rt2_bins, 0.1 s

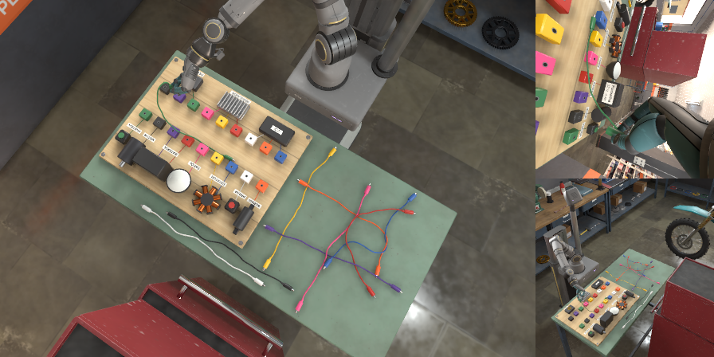R 435 -339 167, 40 -67 -63, 86 50 1, 1, tips 15 29 104, 13 48 106, 5 38 52. Base. Camera 728 174 1159, -20 -12 -97, -53 85 0

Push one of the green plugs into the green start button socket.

0 137 115 120 128 128 128 255 128 128 128 128 128 128 128 128 128 128 128 128
